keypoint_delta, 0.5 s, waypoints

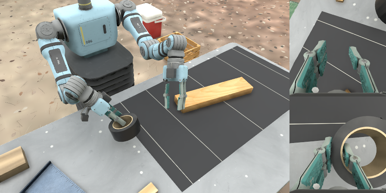R -111 692 589, 59 81 2, 43 -29 -86, 21. L 100 620 603, -4 77 -64, -86 30 42, 45. Camera 772, -1 69 72, 100 2 0

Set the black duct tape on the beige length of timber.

R619500520499501480485511518 L497497491491500507483497495
